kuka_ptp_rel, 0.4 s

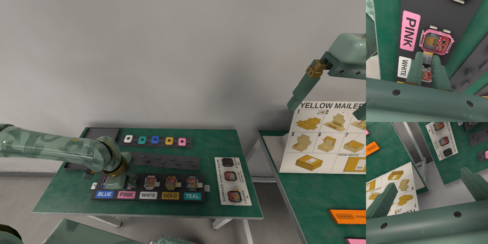R joints 129 48 -95 111 -107 124 -159, 410 -212 399, 0 0 -100, 0 100 0, 110. L joints 76 68 -109 135 75 -70 17, 293 241 45, 3 -16 -99, 97 24 -1, 16. Torso joints 329. Base. Camera 147 18 584, 66 15 -74, 22 -98 0

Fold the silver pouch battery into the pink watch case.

L: PTP_REL {A1 -4.59, A2 10.49, A3 0.39, A4 -3.75, A5 3.26, A6 27.23, A7 -28.46}
L: GRIP(12.7)
